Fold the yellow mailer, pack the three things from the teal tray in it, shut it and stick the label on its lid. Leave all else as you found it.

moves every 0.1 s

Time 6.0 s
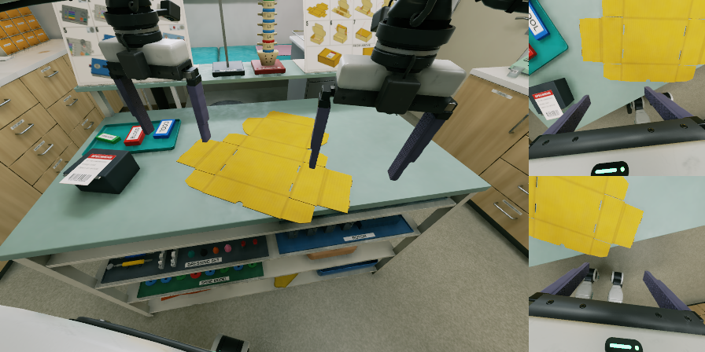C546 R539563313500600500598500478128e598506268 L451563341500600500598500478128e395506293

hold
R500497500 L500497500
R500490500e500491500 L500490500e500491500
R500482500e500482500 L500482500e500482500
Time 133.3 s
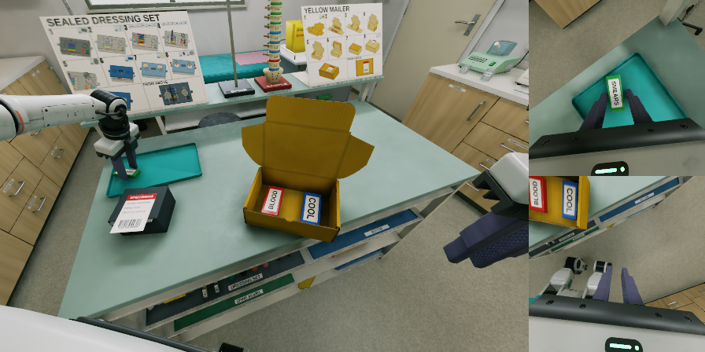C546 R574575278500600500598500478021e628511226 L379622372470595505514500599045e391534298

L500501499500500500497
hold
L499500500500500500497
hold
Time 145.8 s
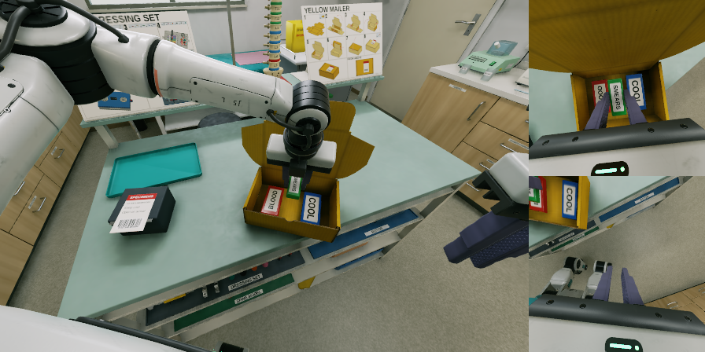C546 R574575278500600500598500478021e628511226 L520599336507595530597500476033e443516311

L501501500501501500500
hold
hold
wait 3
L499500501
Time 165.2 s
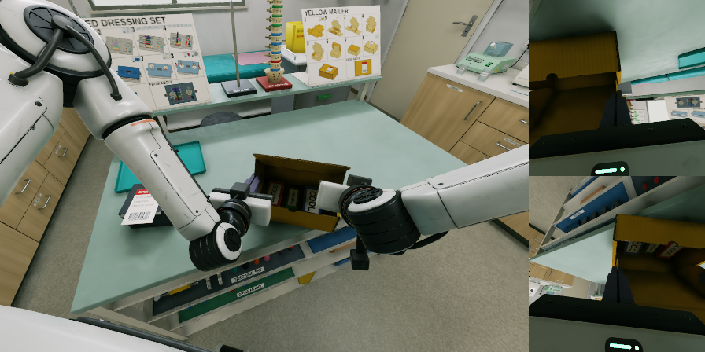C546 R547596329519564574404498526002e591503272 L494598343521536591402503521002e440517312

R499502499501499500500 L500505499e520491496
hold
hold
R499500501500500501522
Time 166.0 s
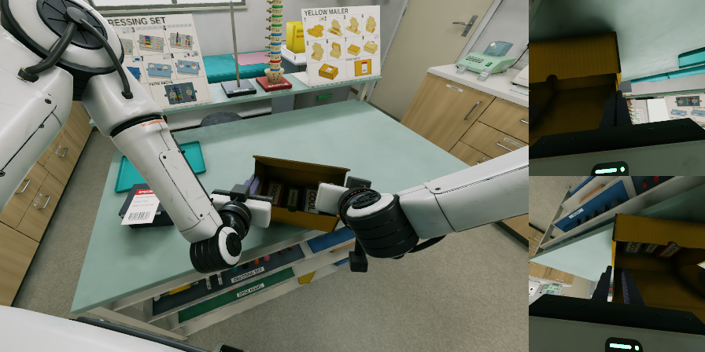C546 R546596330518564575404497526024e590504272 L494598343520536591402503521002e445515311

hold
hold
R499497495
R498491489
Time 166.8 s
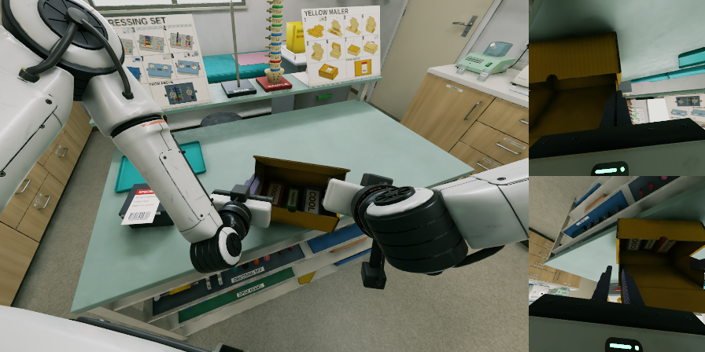C546 R548585319522568570407493536024e593496266 L495598343521536591402503521002e446515311

R527480494492522512500e524492475
R529481498491525514500e524495476
R521480505491526515500e515497484
R511477513491526514500e502497495
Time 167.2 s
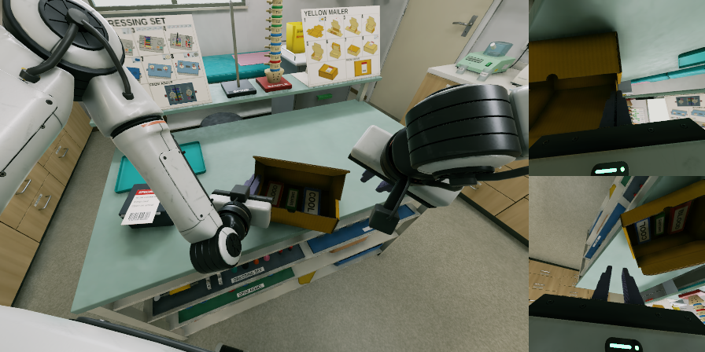C546 R558576320528582550430482569024e602494256 L494598343520536591402503521002e445515311

R502474519490526514500e492497505
R495474522490526515540e485498512
R491475522491525514540
R488476522491525514540
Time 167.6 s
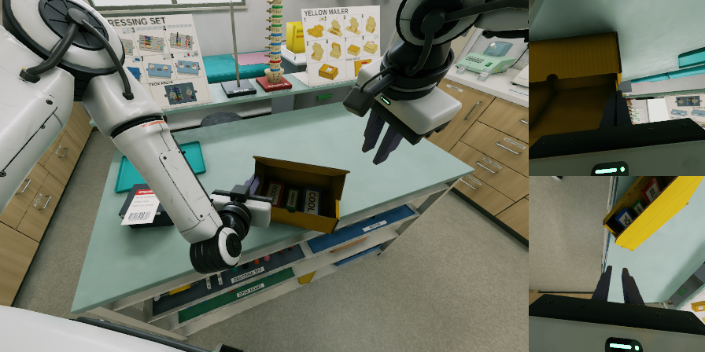C546 R556565329524593526466483592024e597493260 L494598342521536591402503521002e446515311

R477484520492523513540
R465493517493521511540
R456501515494519510527
R450504514495518510500
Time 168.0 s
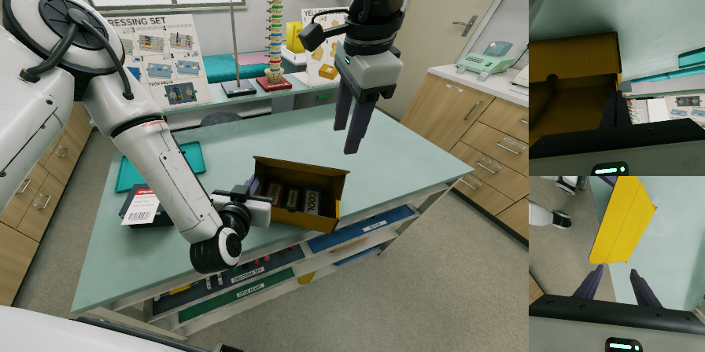C546 R539562336512599509499491600064e582496271 L494598342521536591402503521002e446515311

R449506513495517510500
R450507512495516509500
R461511506496513507500
R475515499498508505500
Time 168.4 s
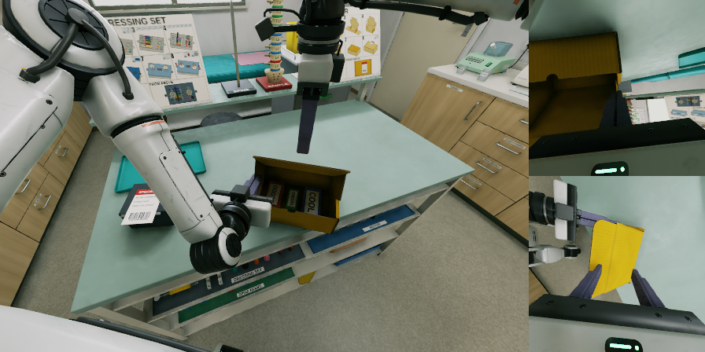C546 R520566339502600500521500598069e566503280 L495598342521536591402503521002e446515311

R487519493500504503500
R494522488
R497524487
R498526488
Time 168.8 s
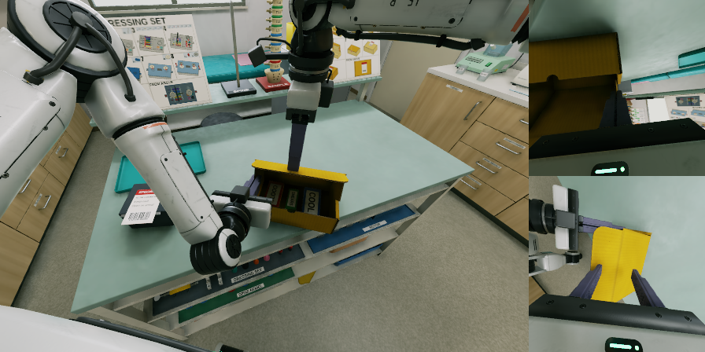C546 R517575334500600500524500597069e569504280 L494599342521535591402503521002e446515311

R499529493504500499500
R501529499508500498500
R502524504509499497500
R502519507509499497500
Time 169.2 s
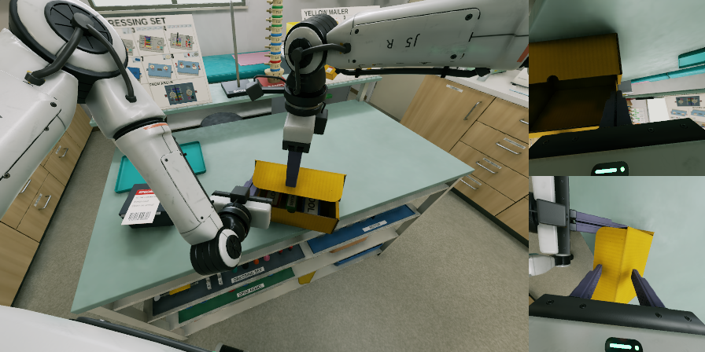C546 R517585334502599510523489597070e572505280 L494599342520536591402503521002e446516311

R501509503502500499500
R501502498493500501500
R500498496490500502500
R500496495492500502500
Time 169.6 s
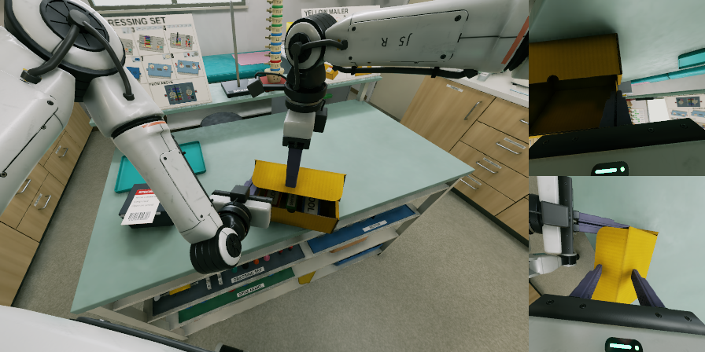C546 R517584333500600501524499597069e571507281 L494599342520536591402503521002e446515311

R500497496496499501500
hold
R500501501500500500500
R501501501
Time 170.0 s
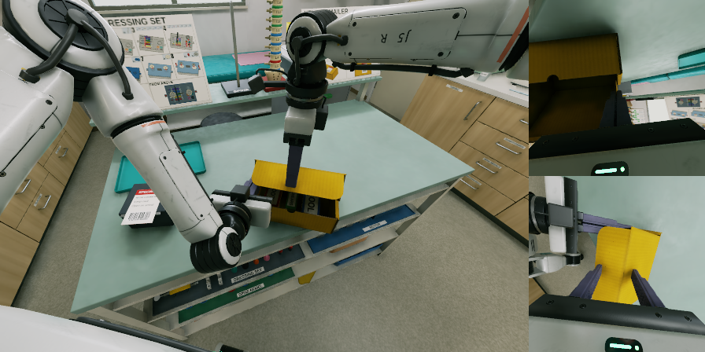C546 R517584332500600499524502597069e571507281 L494599343520537591402503521002e445515311

L500501500499500500520
hold
hold
hold
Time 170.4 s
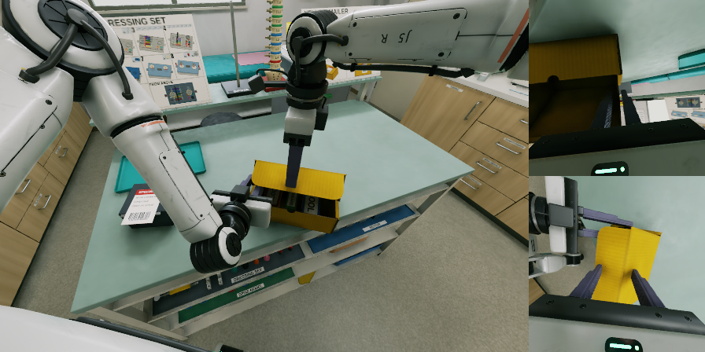C546 R517584332500600498524502597070e571507281 L494599342520537591402503521022e445515311

hold
L499498496e494502501
L497496489499500501500e487505503
L495493481498500501500
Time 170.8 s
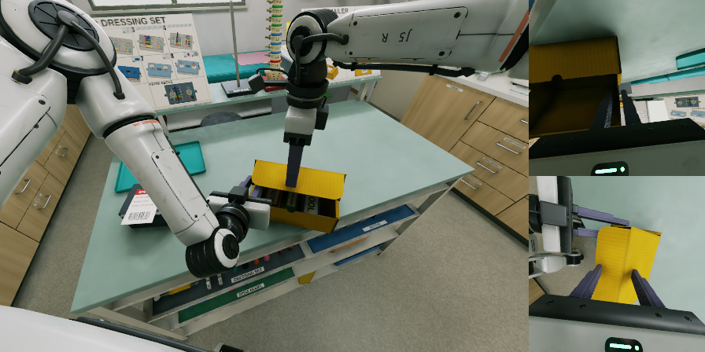C546 R517584332500600498524502597070e571507281 L494598339520539590402503521022e443516311

L495489475497500501500
L491490480497498501500
L485495491496494500478
L479499502492490500500
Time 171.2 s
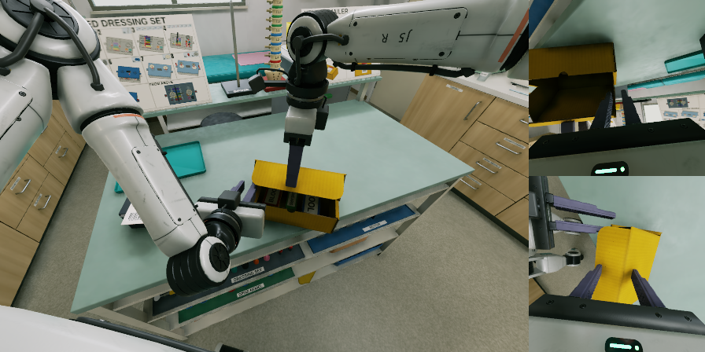C546 R517584332499600499524502597070e571507281 L488595332514545588401503515022e440514311

L474501509488487501500
L480504512483493501500e446489490
L491508513477503499500e427495482
L500509512474510497500e424506477
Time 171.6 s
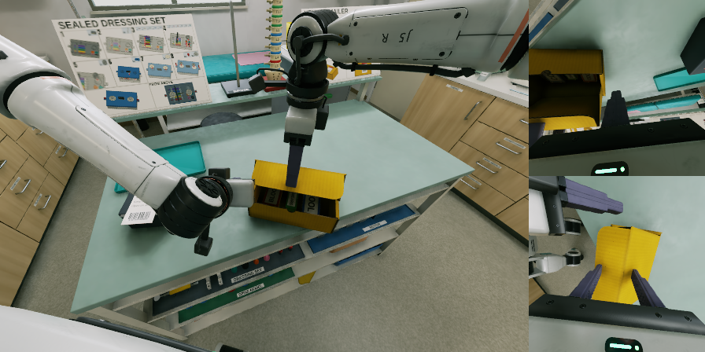C546 R517584332500600499524501597070e571507281 L481597338510568572401505509000e417510307

L505509510473512496500e440512478
L510509507472513496500e466506484
L515509504473512495500
L517510502480509496500
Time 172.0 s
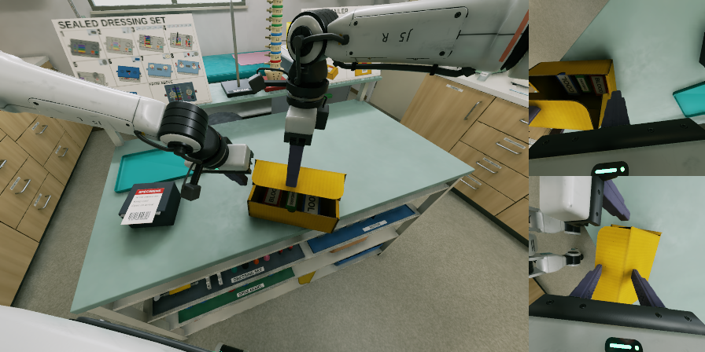C546 R517584332500600499524501597070e571507281 L486600341525589537404518521000e401513300

L514514499488506497500
L509518498494504499500
L504521498
L501519499
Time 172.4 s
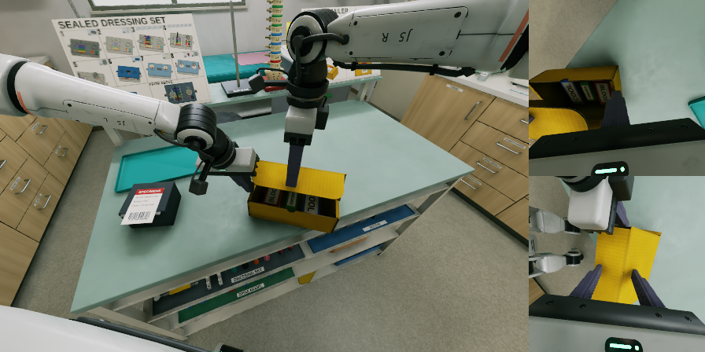C546 R517583332500600499524501597070e571507281 L490607340528592529405521524000e404517303

L500514500
L499515498
hold
hold
hold
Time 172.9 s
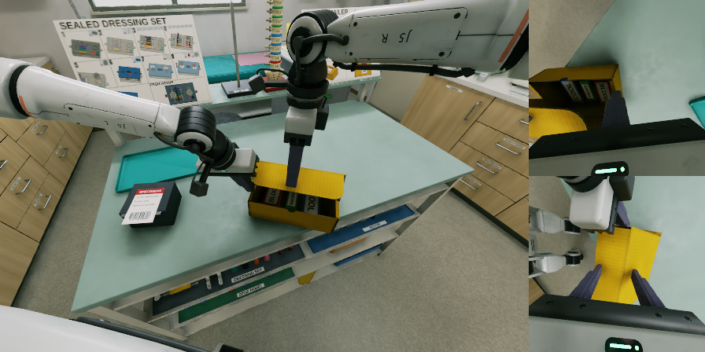C546 R517584332500600499524501597070e571507281 L490607341529591530405522524000e403518304

R500504501503500499500
R499507501507500498500
R500511503511501497500
R501514505513501497500e503487493
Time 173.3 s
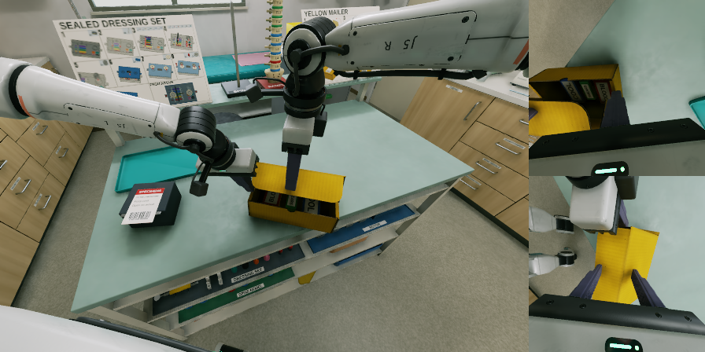C546 R517586332503600508524491597070e572505280 L490607341529591530405522524000e403518304

R501517507512500498500e500490495
R502518509509500498500 Le505501503
R502520510506500498500
R502520510504500499500
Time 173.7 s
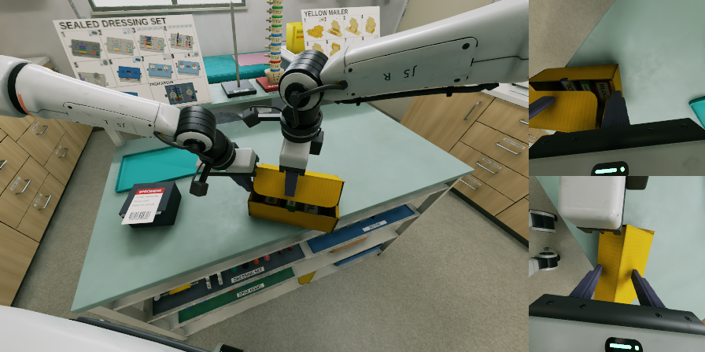C546 R517593334506597522524477594070e572503279 L490607341529591530405522524000e404517304

R501516508503500499500
R501511506
R501507505501500500500
R501504504
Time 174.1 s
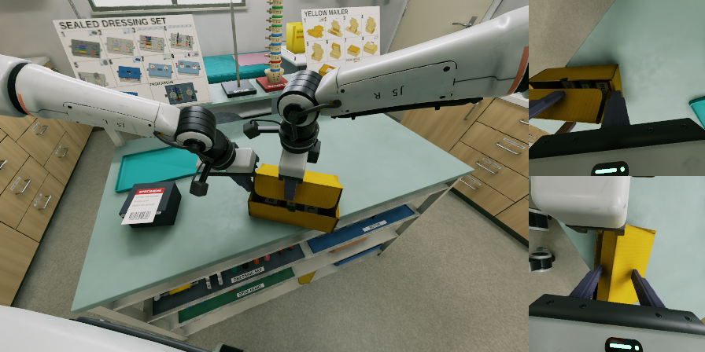C546 R518597336506597525523474594070e571504280 L490607341529591530405522524000e404517304

hold
hold
hold
Re508512504
Re515525508
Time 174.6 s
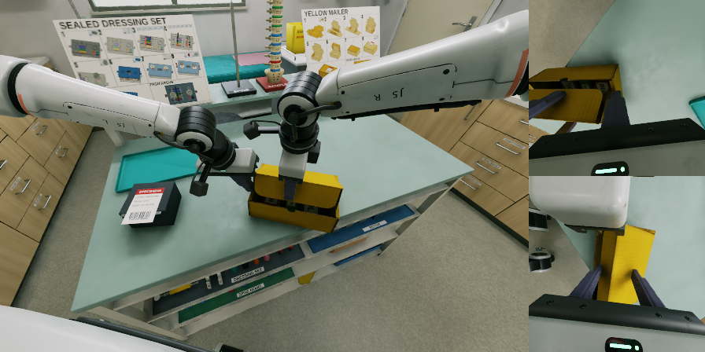C546 R518598336506597525523474594070e572506281 L490607341529591530405522524000e404517304

Re516531508
Re514533507
Re512534506
Re510534505
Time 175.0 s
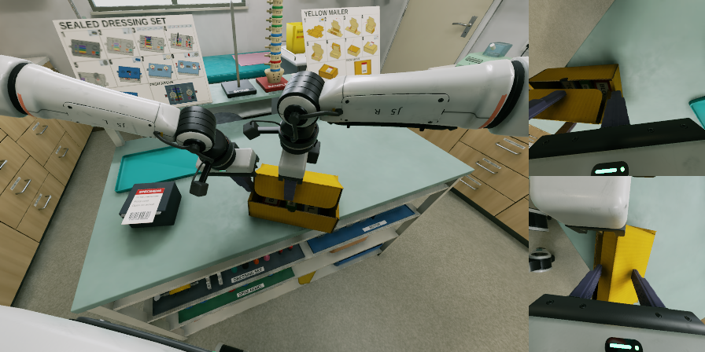C546 R517598336506597525523474594070e578520284 L490607341529591530405522524000e404517304

Re508536504
R500503502501499499500e505540503
R499505501504499498500e501555502 Le503505503
R501506501507501498500e500561498
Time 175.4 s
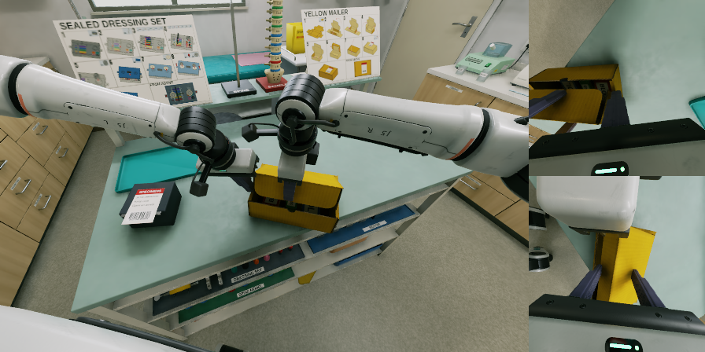C546 R517598335507596528522472593070e580539285 L490607341529591530405522524000e404517304

R502510500509501499500e501548495
R502513499507501499506e500536494
R501514497499500500500e497524496
R500513494491500501500
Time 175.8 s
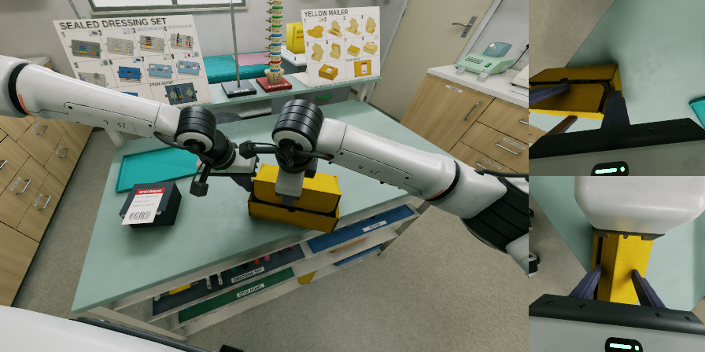C546 R517602334508593536522463590070e580555284 L490608341529591530405522524000e404517304

R500512491485500503500
R499511489482500504500
R498512488481500504500
R498512490483500504500
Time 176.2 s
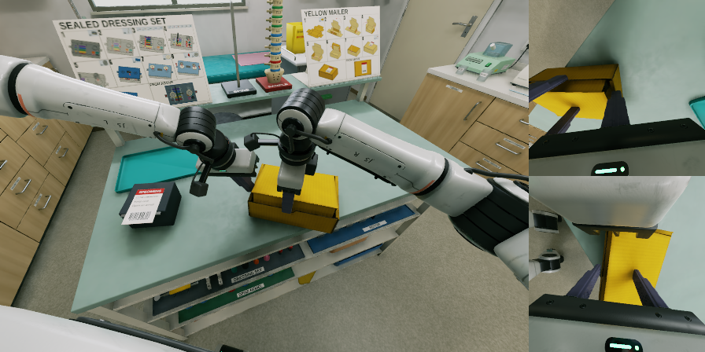C546 R516605330503599514524485596076e577556284 L490608341529591530405522524000e404517304

R499515493487500503500
R500516497491500502500
R501511498494500501500
R501506499
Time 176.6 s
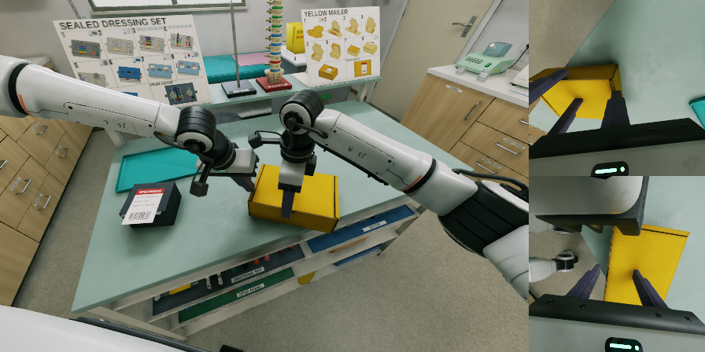C546 R516609329500600502524498597076e575558284 L490608341529591530405522524000e404517304

hold
hold
R501500499 L499508498
R501492499497500500464 L498500498
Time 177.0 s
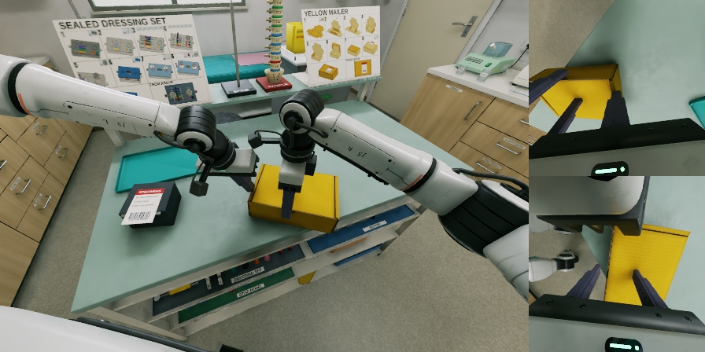C546 R516608328500600501524499597076e575557284 L490607341528591529405522524000e404517303

R503481500498497500500 L495486497
R506473501499493500500e507476503 L490471497
R512478503501486499500e511471503 L480466496
R517486505501480498500e514475500 L469469495
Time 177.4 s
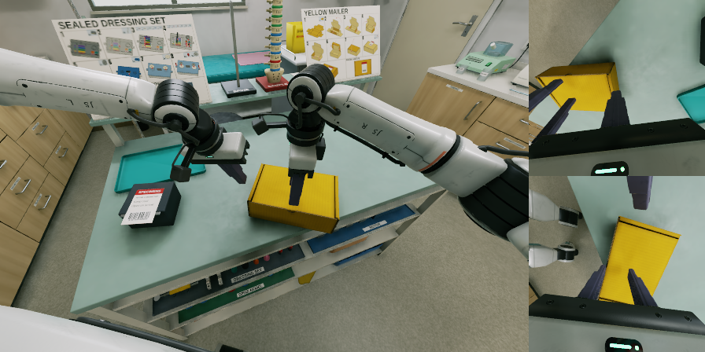C546 R520599329501600501508498600042e577549285 L483596339528592529405521524000e398513298

R519491505501478497500e514482498 L462472493
R520492506501477497500 L460474493
R521492506501476497500e514486496 L464478494
R521492506502477498500e515484496 L471482495
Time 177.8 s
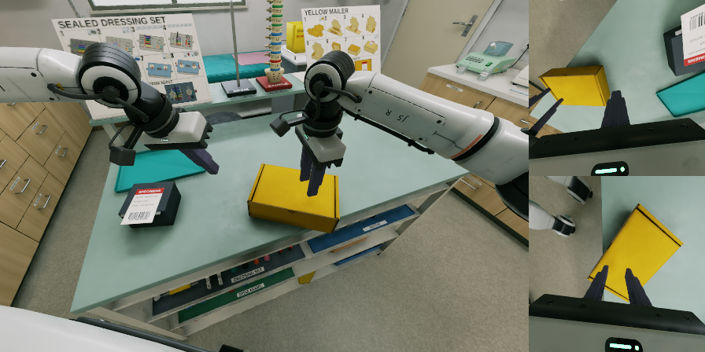C546 R529595332505600504473497596040e583541284 L467584336528591529405522524000e382515285

R520492506502477498500e516489494 L482489497
R521493505501476497500e514491495 L492496499
R521493506501476497500e514494494
R520492506501477498500
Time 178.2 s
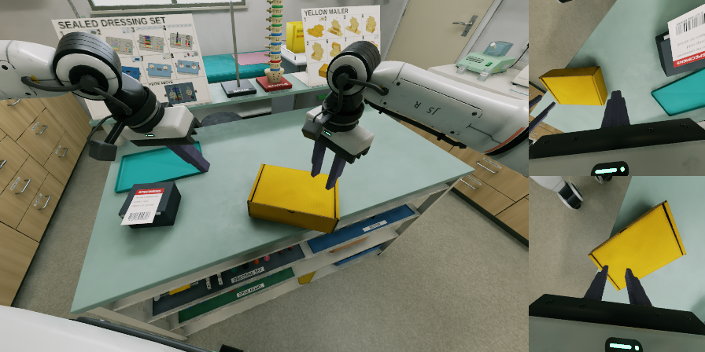C546 R538592334506599508440497580040e590537281 L463583336528592529405521524000e378517281

R520492505502477498500
R520492505502476497500
R520492506501476497500
R520492506501477497500 L500500500
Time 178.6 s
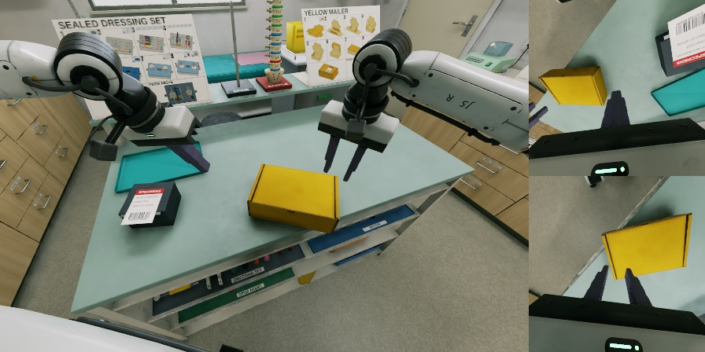C546 R547588336506599513416498554040e596535278 L464583336528592529405521524000e379516281

R520492506502477498500
R519493505502478498500
R515495504501483498500
R509497503500489498500
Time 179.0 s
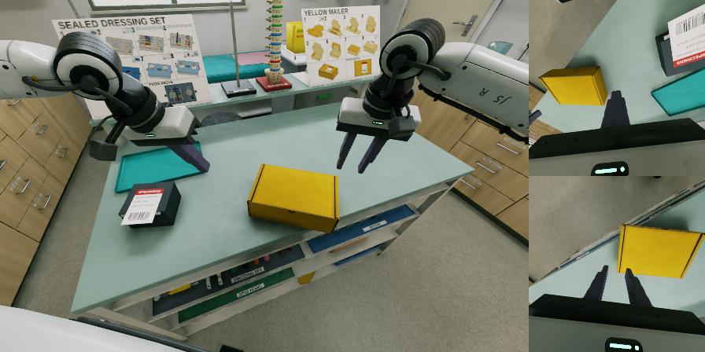C546 R554585338504599516404500527040e601534274 L463583336528592529405521524000e379516281

R504498501500495499500
hold
R500500500
hold
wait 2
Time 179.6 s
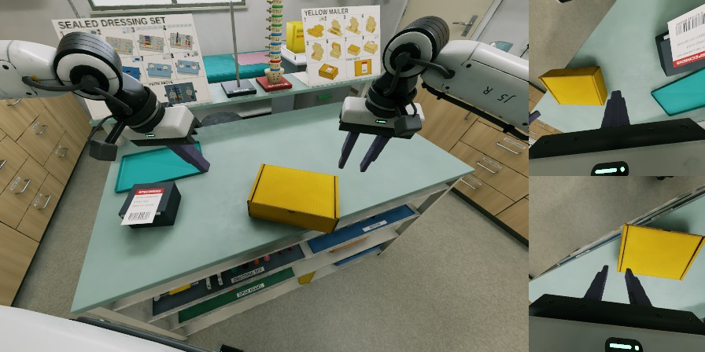C546 R554585339504599517403500525040e602534274 L464583336528592529405521524000e379516281

B497500500
B488500500
B474500500
R500499498 B461500500
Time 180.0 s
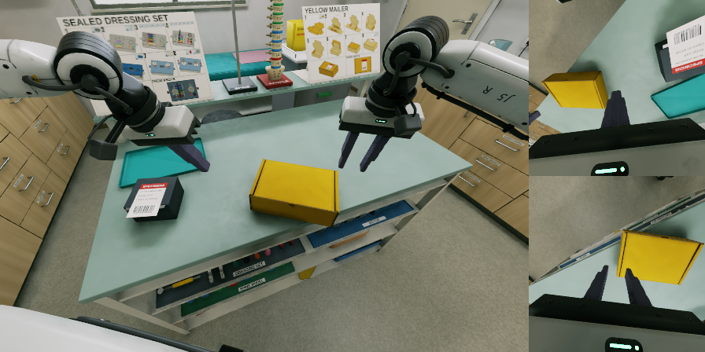C546 R554585338504599516403500525040e602534275 L463583336527592528405521524000e379516283

B451500500
B444500500
B440500500
B439500500
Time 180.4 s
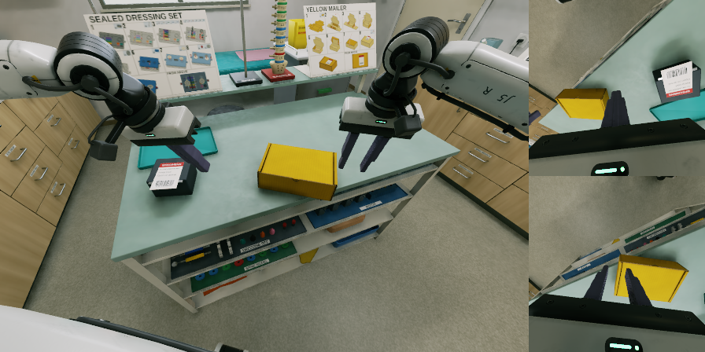C546 R554585339504599517403500525040e603534277 L464583336527592529405521524000e379516285

B442500500
B448500500
B456500500
B467500500
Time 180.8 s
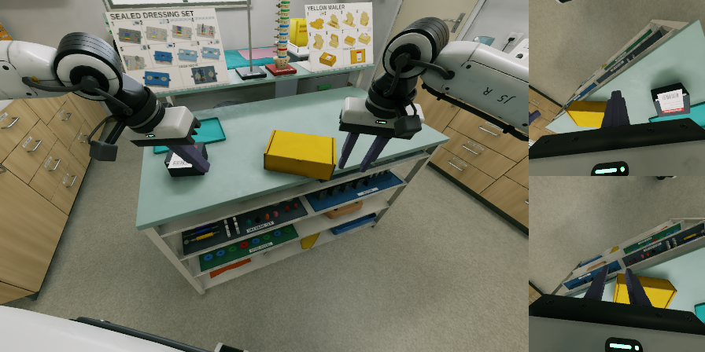C546 R555585339505598517403500525040e602534276 L464583336528592529405521524000e379517283

B480500500
hold
hold
hold
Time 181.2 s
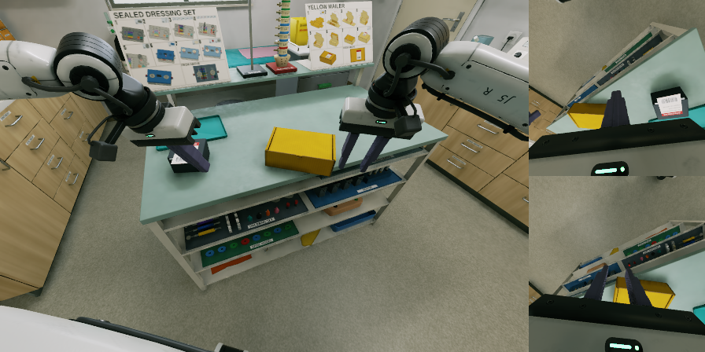C546 R555585339505599517403500525040e602534273 L463583336528592529405521524000e379516281

hold
hold
hold
L499500501500501501540
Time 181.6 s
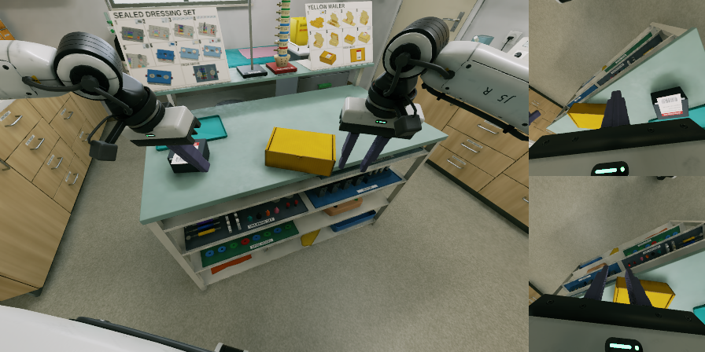C546 R555585339505599517403500525040e602534274 L463583336527592529405521524000e379516281

L496501503503504504500
L492501505506507508500
L485503509509513515500
L480504513512518520500
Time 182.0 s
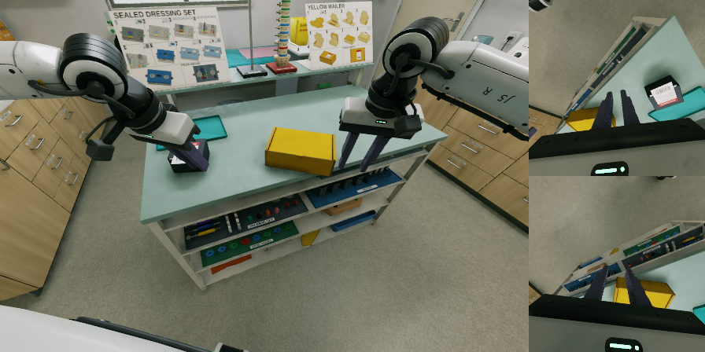C546 R554585339505599517403500525040e602534274 L459584339517592535408501540029e380515282

L477504515514520522500
L477504515515520523500
L477504515515520523500e499506501
L477504515514520523500e494513499
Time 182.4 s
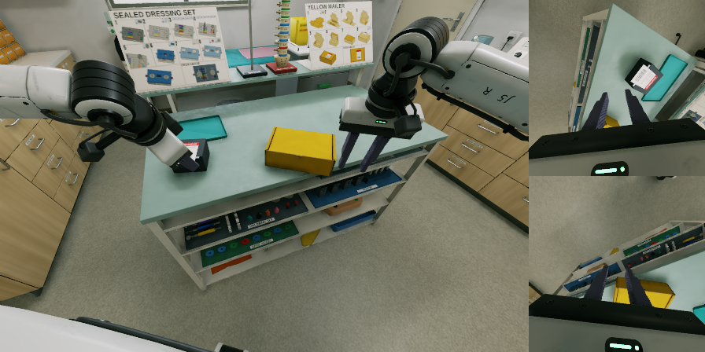C546 R554585339504599517403500525040e602534274 L448585346499585553431461561040e380516283

L477504515514520523500e492517497
L478504515515520523500e488519493
L478504515515520522500e486524488
L478504515514520522500e483528483
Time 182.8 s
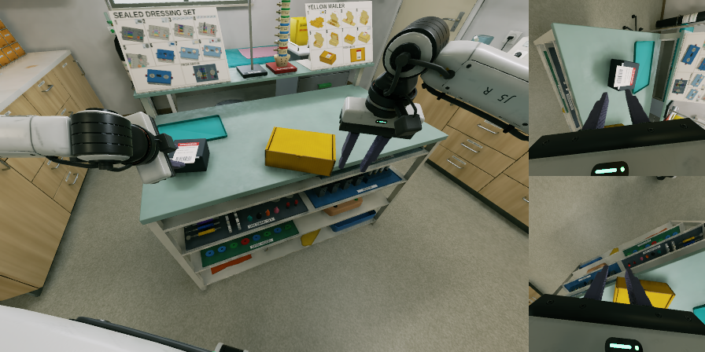C546 R554585339504599517403500525040e602534274 L439587352492569572471430565040e375525280

L480508515512517519500e487524484
L485513515510513514500e492519488
L491520516506507508500
L496524515
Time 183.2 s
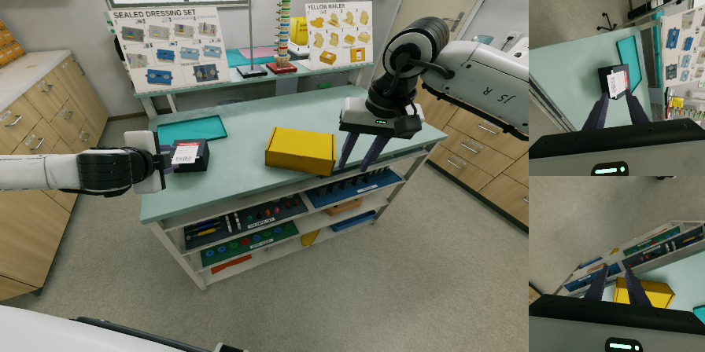C546 R555585339505599517403500525040e602534274 L433594359493559581494419558040e371533275

L499521511
L499515507500500500500
L500508504
hold
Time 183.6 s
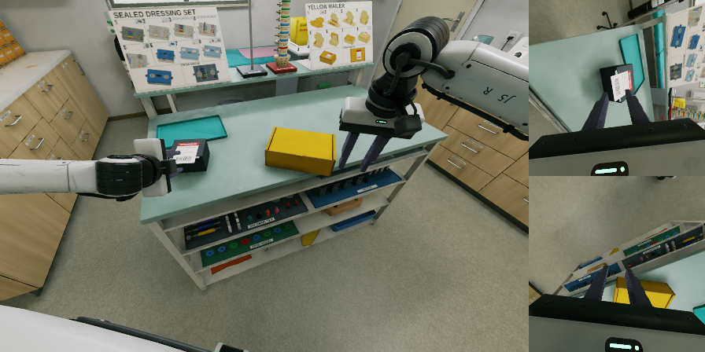C546 R555585339505599517403500525040e602534274 L433600362493558581495419558040e373534278

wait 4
L499499500
hold
hold
hold
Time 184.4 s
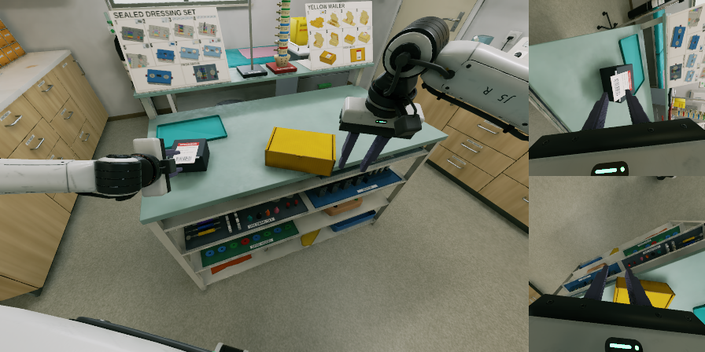C546 R554585339505599517403500525040e602534274 L433600362493558581494419558040e373534278

L499502504
L499504509
L499507514
L498510517
